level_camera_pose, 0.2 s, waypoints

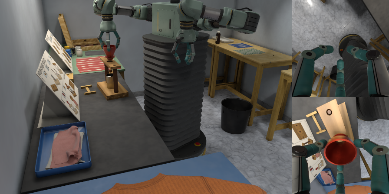R -212 330 1394, -1 100 0, 90 1 -43, 68, tips 0 -42 146, 37 21 146, -36 21 146. L 182 338 1144, 0 100 0, -100 0 -3, 36, tips 0 26 147, 23 -14 147, -22 -13 147. Base. Camera 607, 0 42 91, 100 1 0
R447582599499600500590501457068t500500500i500500500m500500500 L546584536500600500400500497036t500500500i500500500m500500500 B500500500

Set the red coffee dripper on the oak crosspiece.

R447584599500600499590500457053t500512497i486492496m514492496
